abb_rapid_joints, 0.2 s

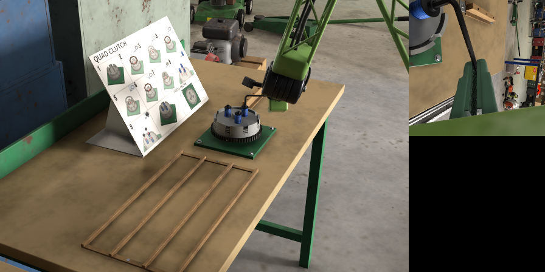R joints -1 37 122 44 -42 -108, 891 -96 122, 72 -45 -53, 46 -26 85, 4. Torso joints 578. Base. Camera -248 809 765, 76 -45 -47, -51 -86 1
MoveAbsJ [-1.1,36.7,122.5,43.9,-41.7,-108.2], vmax, fine, tool0;
g_MoveTo 3.9;
Set_torso [577.6];
Set_base [0.0,0.0,0.0];

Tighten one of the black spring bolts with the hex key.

MoveAbsJ [-1.6,36.6,122.7,46.3,-42.3,-108.8], vmax, fine, tool0;
g_MoveTo 0.0;
Set_base [0.0,0.1,0.0];
